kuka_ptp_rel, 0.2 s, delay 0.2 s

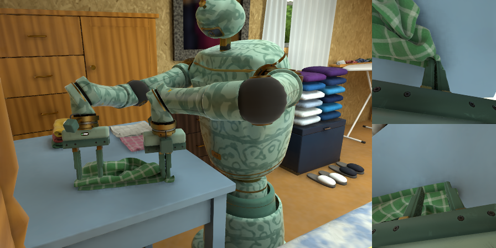R joints 93 -13 -56 42 96 -110 12, 640 91 866, 7 24 -97, 95 -32 -1, 41. L joints 113 40 -101 121 121 -98 4, 445 143 841, 0 1 -100, -96 29 0, 3. Torso joints 191. Base. Camera 748 785 1204, -48 -83 -30, -86 50 -1

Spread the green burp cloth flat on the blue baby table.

R: PTP_REL {A1 -0.99, A2 0.43, A3 -0.51, A4 0.93, A5 -0.92, A6 0.81, A7 0.20}
L: GRIP(4.1)
